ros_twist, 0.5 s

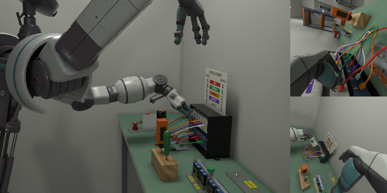R 500 -334 1457, 0 0 -100, 100 0 0, 119, tips 21 -14 152, 30 130 154, 6 130 155. L 903 -75 1045, 53 -46 -71, 56 82 -11, 1, tips 23 -44 153, 24 -76 155, 9 -55 79. Base. Camera -442 -1000 1470, 72 67 -19, 69 -73 2

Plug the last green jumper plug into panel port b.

right_twist: {linear: {x: 0.000, y: 0.000, z: 0.000}, angular: {x: 0.00, y: 0.00, z: 0.00}}
right_gripper: {position: 0.119}
right_thumb: {thumb_x: 0.000, thumb_y: 0.000, thumb_z: 0.000}
right_index: {index_x: 0.000, index_y: 0.000, index_z: 0.000}
right_middle: {middle_x: 0.000, middle_y: 0.000, middle_z: 0.000}
left_twist: {linear: {x: -0.002, y: 0.004, z: -0.004}, angular: {x: 0.02, y: -0.06, z: -0.02}}
left_gripper: {position: 0.006}
left_thumb: {thumb_x: 0.000, thumb_y: 0.005, thumb_z: 0.000}
left_index: {index_x: 0.000, index_y: -0.005, index_z: 0.000}
left_middle: {middle_x: 0.000, middle_y: 0.000, middle_z: 0.000}
cmd_vel: {linear: {x: 0.000, y: 0.000}, angular: {z: 0.000}}
